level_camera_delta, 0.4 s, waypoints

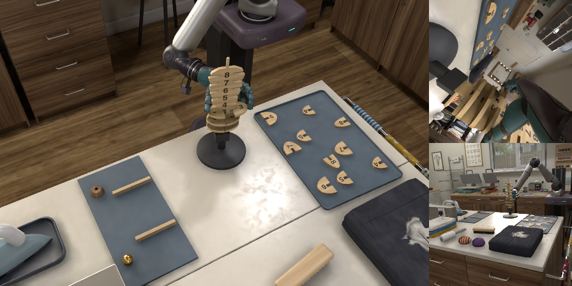R 53 883 902, 21 3 -98, 97 7 22, 96, tips 15 -14 122, 21 107 123, 4 108 125, -12 108 121, -28 105 102. Base. Camera 1950, 1 75 66, 100 -1 0

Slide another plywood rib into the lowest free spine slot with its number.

R493499500501499497484t501521505i499488504m500494501r500494501l500497502 B500500500
